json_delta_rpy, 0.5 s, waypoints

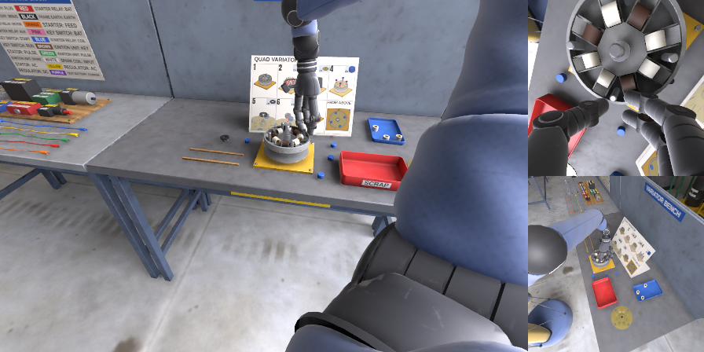R 552 -674 104, -18 2 -98, 87 -47 -17, 19, tips 0 -22 176, 15 21 178, -15 20 178. Base. Head -43 39. Camera 117 -66 483, 57 -53 -63, -68 -73 0

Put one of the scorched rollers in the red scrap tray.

{"arm": {"position": {"x": 5.1, "y": 28.6, "z": 20.1}, "rotation": {"roll": 0.0, "pitch": -0.7, "yaw": -0.1}, "thumb": {"thumb_x": 0.0, "thumb_y": 0.0, "thumb_z": 0.7}, "index": {"index_x": 0.0, "index_y": -0.4, "index_z": -1.0}, "middle": {"middle_x": 0.0, "middle_y": 0.3, "middle_z": 0.5}}}
